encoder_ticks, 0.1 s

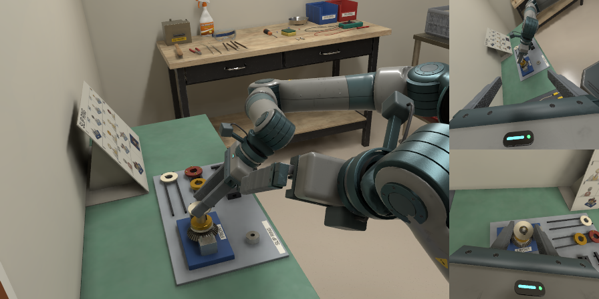R joints 76 53 -73 126 -140 100 86, 659 -333 124, 65 -28 -70, -39 -92 0, 55. L joints 75 24 -31 96 101 -91 132, 615 23 348, 2 -83 -56, -88 25 -40, 128. Torso joints 660. Base. Camera 863 439 685, -30 -83 -47, -92 38 -8
2908,2650,1220,3476,454,3184,3025,55,2898,2322,1690,3141,3193,1018,3553,128,660,0,0,2048

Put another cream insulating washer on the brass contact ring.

2906,2650,1219,3474,451,3185,3028,45,2898,2323,1690,3141,3193,1018,3553,128,660,0,0,2048
